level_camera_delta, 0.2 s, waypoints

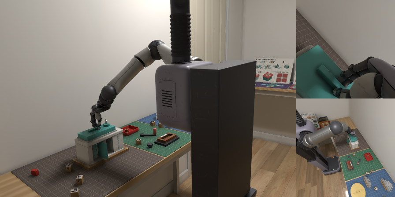R -269 393 1104, -2 100 -2, -73 0 69, 7, tips 12 28 104, 20 47 105, 5 48 105, -8 36 47. Base. Camera 552, -1 23 97, 100 5 0

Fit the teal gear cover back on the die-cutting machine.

R500500500500500500505t500497500i500503500m500503500r500500500 B500500500
